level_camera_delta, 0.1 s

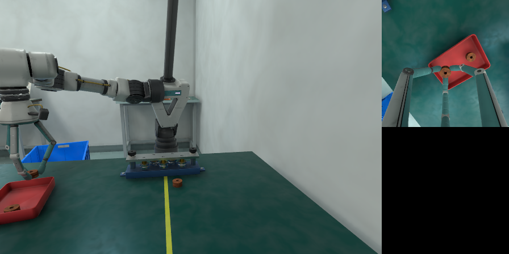R -445 261 532, 1 100 0, -70 1 -71, 25, tips 0 -19 199, 16 9 199, -16 10 200. Base. Camera 329, 0 24 97, 100 0 0

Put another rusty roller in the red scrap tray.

R482511498500498501485t500510498i486493495m514491495 B500500500
